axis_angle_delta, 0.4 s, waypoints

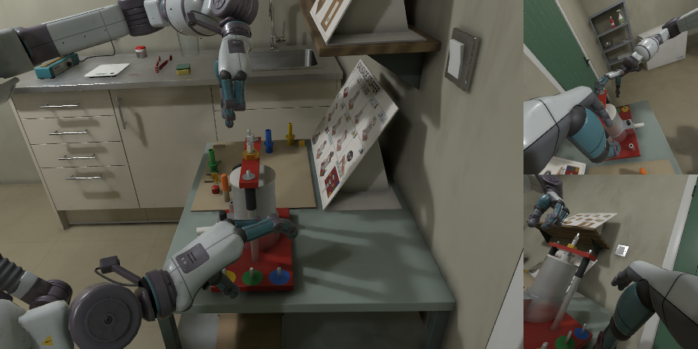R 823 -255 973, 54 51 -67, 63 28 72, 119, tips 21 -14 152, 30 130 154, 6 130 154. L 752 62 1107, -14 -10 -98, -27 96 -6, 19, tips 21 -30 153, 22 -85 154, 8 -54 93. Base. Camera 875 -734 1419, -6 86 -51, 100 4 -6

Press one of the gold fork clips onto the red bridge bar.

right position: 0.0 0.0 0.0; thumb: 0.0 0.0 0.0; index: 0.0 0.0 0.0; middle: 0.0 0.0 0.0
left position: -3.3 6.2 -7.4; rotation: -0.03 -0.24 -0.97 26.6; gripper: 1.9; thumb: 0.0 0.0 0.0; index: 0.0 0.0 0.0; middle: 0.0 0.0 0.0
base: 0.0 0.0 0.0
